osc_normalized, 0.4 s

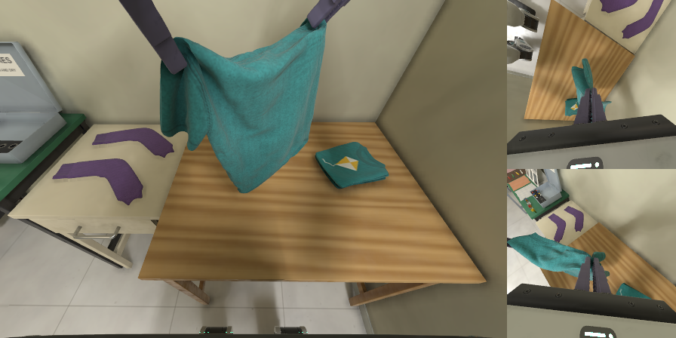R 561 -113 470, 34 52 -78, 67 -72 -19, 7. L 419 107 452, 40 -14 -91, 78 57 25, 3. Base. Head 0 49. Camera 148 0 542, 66 0 -75, 0 -100 0

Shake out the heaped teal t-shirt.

[0.059, -0.022, -0.028, -0.032, -0.011, -0.028, 0.88, -0.010, 0.010, 0.082, 0.084, -0.017, 0.115, 0.92, 0.000, 0.000, 0.000, 0.000, 0.000]
